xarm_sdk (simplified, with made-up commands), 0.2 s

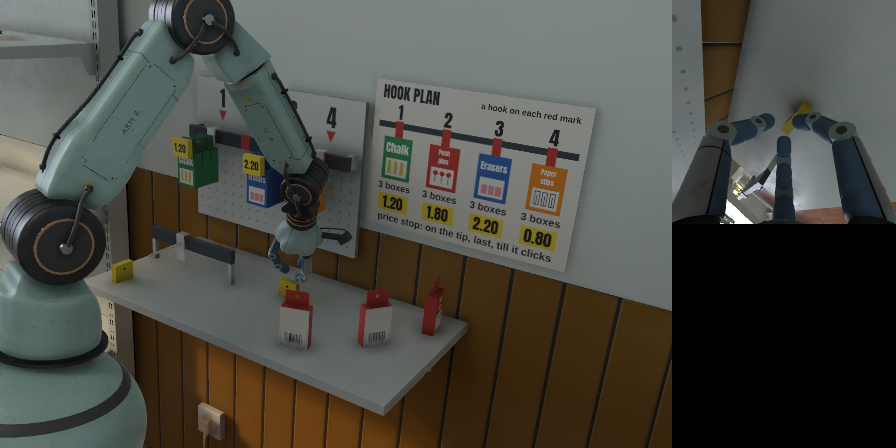R 473 -82 70, 36 30 -89, -93 5 -36, 24, tips 0 -21 147, 17 10 146, -17 10 146. Base. Camera -575 -799 626, 81 48 -34, 53 -85 6
arm.set_servo_cartesian([472.5, -82.1, 69.7, -158.0, 17.2, -86.2])
arm.set_gripper_position(143)
arm.move_thumb(0.0, -21.0, 146.6)
arm.move_index(17.0, 10.0, 146.0)
arm.move_middle(-16.6, 9.6, 146.1)
base.move(0.0, 0.0, 0.0)

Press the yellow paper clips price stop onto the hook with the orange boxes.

arm.set_servo_cartesian([474.4, -81.7, 66.8, -158.0, 17.2, -86.1])
arm.set_gripper_position(415)
arm.move_thumb(0.0, -42.8, 146.5)
arm.move_index(37.2, 21.4, 146.0)
arm.move_middle(-37.7, 21.8, 146.1)
base.move(-0.1, 0.1, 0.0)
